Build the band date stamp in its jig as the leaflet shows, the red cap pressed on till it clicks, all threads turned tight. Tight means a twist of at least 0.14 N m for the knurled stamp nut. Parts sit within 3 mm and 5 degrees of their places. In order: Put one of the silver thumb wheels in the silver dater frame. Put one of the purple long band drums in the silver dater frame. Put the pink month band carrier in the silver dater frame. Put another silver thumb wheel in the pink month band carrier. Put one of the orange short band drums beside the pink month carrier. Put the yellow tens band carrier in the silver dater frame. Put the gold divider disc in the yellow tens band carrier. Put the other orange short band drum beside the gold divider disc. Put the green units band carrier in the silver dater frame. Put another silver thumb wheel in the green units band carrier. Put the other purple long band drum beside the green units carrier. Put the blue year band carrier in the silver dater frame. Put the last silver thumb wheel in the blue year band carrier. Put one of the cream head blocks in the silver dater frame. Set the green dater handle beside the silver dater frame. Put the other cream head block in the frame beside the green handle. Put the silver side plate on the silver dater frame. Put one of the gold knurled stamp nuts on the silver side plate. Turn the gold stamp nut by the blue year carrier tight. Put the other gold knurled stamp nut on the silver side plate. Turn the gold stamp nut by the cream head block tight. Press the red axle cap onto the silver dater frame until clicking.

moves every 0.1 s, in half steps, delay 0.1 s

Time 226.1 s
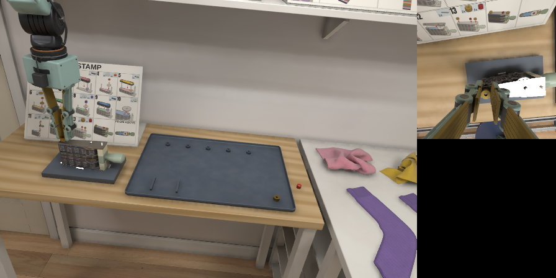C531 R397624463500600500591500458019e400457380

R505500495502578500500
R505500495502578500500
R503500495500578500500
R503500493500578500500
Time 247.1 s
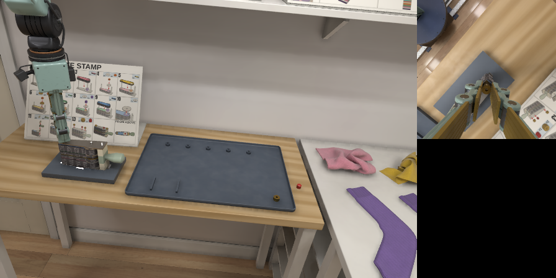C531 R396625461500600500463500593018e399456378

R500502500500580500500
R500502500500578502500
R500502500500578502500
R500502500500580500500
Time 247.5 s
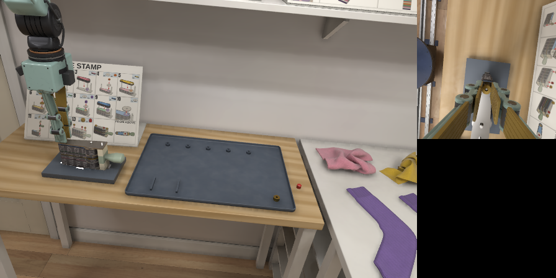C531 R396625461500600500516500599018e399456379

R500502500500580500500
R500502500500578500500
R500502500500578500500
R500502500500580500500
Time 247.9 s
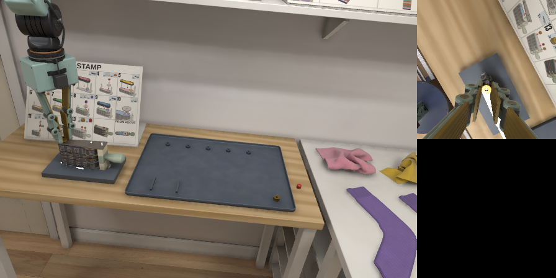C531 R396625461500600500569500572018e399456378

R500502500500574500500
R500502500500546500500
hold
hold
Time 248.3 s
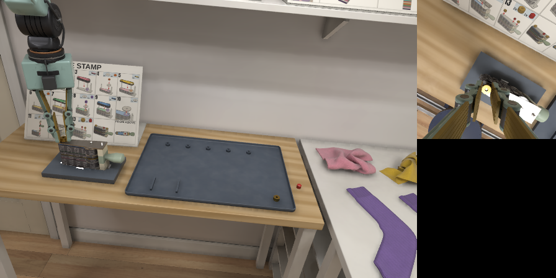C531 R396625461500600500596500529018e399456379

hold
R500502500500498500510
R500502500500498500507
hold
R500502500500492500500
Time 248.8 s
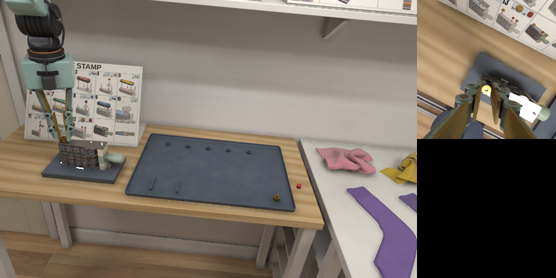C531 R396625461500600500596500529026e399456379

R500500500500464500500
R500500500500436500500
R500498500500424500500
R500498500500422500500
